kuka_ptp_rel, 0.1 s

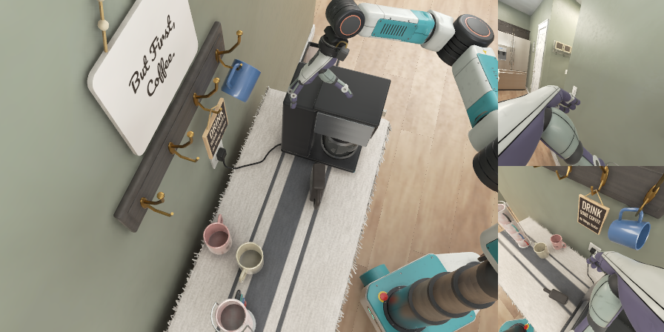R joints 107 121 -86 105 102 -89 25, 225 -559 419, -12 53 -84, 81 -44 -39, 93, tips 12 -24 115, 21 121 108, 4 123 111, -13 123 108, -30 117 85. L joints 64 23 -40 130 21 -96 103, 514 -3 590, 52 -67 -53, -85 -47 -23, 93, tips 15 10 122, 21 -103 119, 4 -105 123, -13 -106 119, -28 -101 98. Torso joints 542. Camera 598 -85 1292, -13 -41 -90, -91 42 -5

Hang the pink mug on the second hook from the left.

R: PTP_REL {A1 0.54, A2 0.44, A3 -3.28, A4 3.25, A5 -0.77, A6 2.90, A7 -2.33}
R: GRIP(92.6)
L: PTP_REL {A1 -0.25, A2 0.09, A3 -0.10, A4 0.00, A5 -0.17, A6 0.21, A7 0.02}
SET_torso({t1 1.5})
